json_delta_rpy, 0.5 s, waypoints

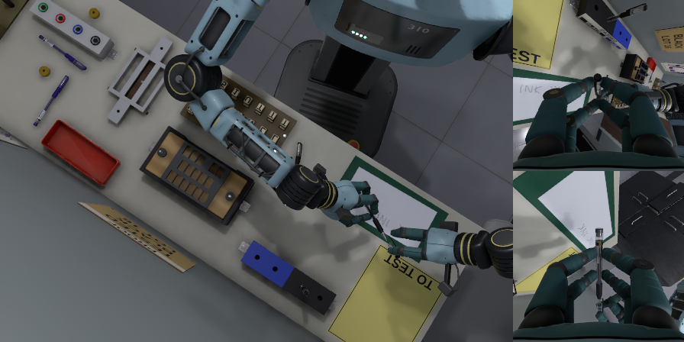R 410 101 124, -10 74 -67, -76 38 53, 3, tips 19 -8 130, 19 11 130, -19 11 130, -19 -9 130. L 465 173 184, 17 -65 -74, 9 -74 67, 3, tips 19 8 131, 19 -11 131, -19 -4 130, -19 6 130. Base. Camera 525 -109 1186, -11 -4 -99, -32 95 -1

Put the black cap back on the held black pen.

{"right": {"position": {"x": 0.0, "y": 0.7, "z": -0.6}, "grip": 0.00, "thumb": {"thumb_x": -1.0, "thumb_y": 24.0, "thumb_z": -15.0}, "index": {"index_x": 0.0, "index_y": -39.0, "index_z": -31.0}, "middle": {"middle_x": 0.0, "middle_y": -39.0, "middle_z": -31.0}, "ring": {"ring_x": 0.0, "ring_y": 37.0, "ring_z": -29.0}}, "left": {"position": {"x": -17.4, "y": -14.8, "z": -13.7}, "rotation": {"roll": 0.0, "pitch": 0.1, "yaw": 0.0}, "grip": 0.00, "thumb": {"thumb_x": 0.0, "thumb_y": -26.0, "thumb_z": -16.0}, "index": {"index_x": -1.0, "index_y": 41.0, "index_z": -33.0}, "middle": {"middle_x": 0.0, "middle_y": 36.0, "middle_z": -31.0}, "ring": {"ring_x": 0.0, "ring_y": -36.0, "ring_z": -30.0}}, "base": {"forward": -0.1, "left": 0.3, "turn_left": 0.0}}
